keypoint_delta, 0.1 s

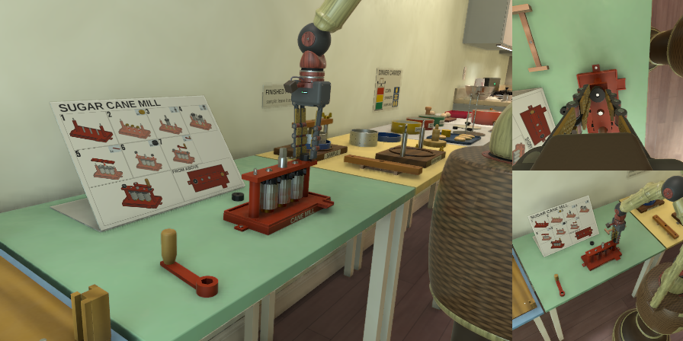R 141 207 1059, 0 100 0, 73 0 -69, 31. Base. Camera 355, 1 25 97, 100 -3 0

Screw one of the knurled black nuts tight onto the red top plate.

R501500501516499505484499495 B500500500
